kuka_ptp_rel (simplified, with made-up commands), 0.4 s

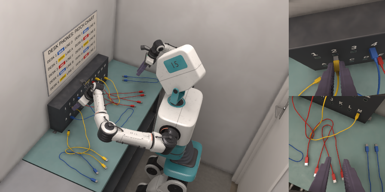R joints 90 82 -53 124 99 -100 31, 395 -348 215, 40 8 -91, 21 -98 0, 28. L joints 103 23 -93 83 72 -75 57, 650 90 157, 57 -2 -82, -8 -100 -3, 13. Torso joints 305. Camera -20 1265 1472, 16 -73 -66, -94 -31 12

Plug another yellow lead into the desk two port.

R: PTP_REL {A1 -0.05, A2 -0.08, A3 -0.06, A4 -0.12, A5 -0.08, A6 0.02, A7 -0.05}
L: PTP_REL {A1 -0.49, A2 -1.26, A3 0.17, A4 -3.17, A5 0.14, A6 0.62, A7 -1.86}
L: GRIP(0.3)
